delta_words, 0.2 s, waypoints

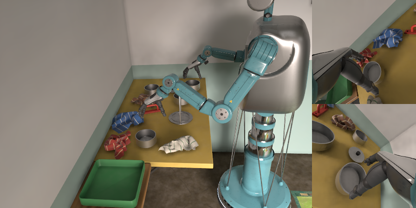R 209 774 1759, 0 100 0, -96 0 27, 96, tips 15 -12 123, 21 106 124, 4 106 125. L -71 706 1157, 1 100 0, 100 -1 -9, 96, tips 15 12 123, 21 -106 124, 4 -106 125. Base. Camera 865, -4 48 87, 100 8 0

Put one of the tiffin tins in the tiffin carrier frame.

R right 0t500500500 L left 32 down 37 near 13 ccw 2
